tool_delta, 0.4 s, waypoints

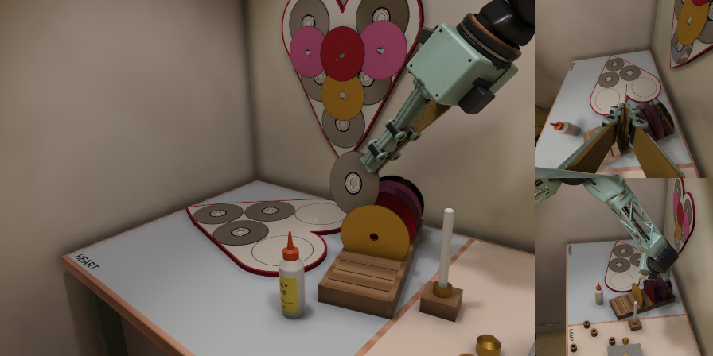R 175 217 697, -50 77 40, 79 21 58, 0. Camera 411, -2 32 95, 100 6 0

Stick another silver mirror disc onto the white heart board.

R523505530488520546500
